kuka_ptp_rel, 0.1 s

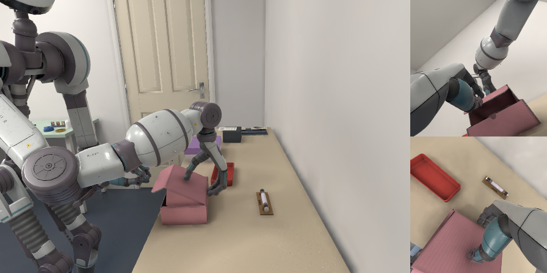R joints 70 17 -55 84 48 -102 38, 688 8 874, -56 -12 -82, 80 17 -57, 76, tips 21 10 153, 30 106 154, 6 106 154. L joints 12 14 -56 113 -105 -69 90, 498 -35 901, 92 21 -32, -31 -7 -95, 0, tips 19 -51 152, 31 -64 154, 6 -64 155. Torso joints 507. Base. Camera 932 -795 1295, -25 92 -29, 97 24 -6

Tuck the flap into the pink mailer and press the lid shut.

R: GRIP(76.9)
L: GRIP(0.5)
